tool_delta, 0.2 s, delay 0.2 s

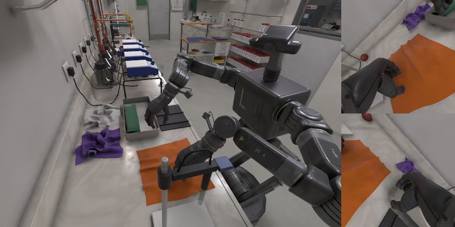R -43 462 580, -1 100 0, -87 -1 -50, 42, tips 15 18 124, 21 76 126, 4 76 125, -12 76 122, -28 78 109. L 73 508 371, -1 100 0, 97 1 26, 35, tips 15 -22 125, 21 -72 125, 4 -72 125, -13 -73 122, -28 -75 109. Base. Camera 547, 1 57 82, 100 -2 0

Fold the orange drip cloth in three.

R546532515499500503501t500499500i500500500m500500500r500501500l500500500 L467450499501500508505t500502500i500497500m500497500r500497500l500498500 B500500500
